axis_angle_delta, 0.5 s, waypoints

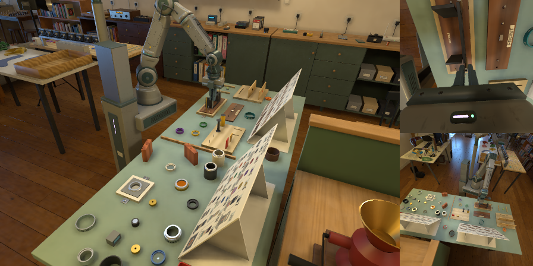R 204 -361 93, 2 1 -100, 20 -98 0, 8. Base. Camera -871 -1046 680, 68 49 -54, 59 -81 2

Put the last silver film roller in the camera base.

position: 0.0 0.0 -1.3; rotation: -0.40 0.90 -0.14 0.9; gripper: 0.0
base: 0.0 0.0 0.0
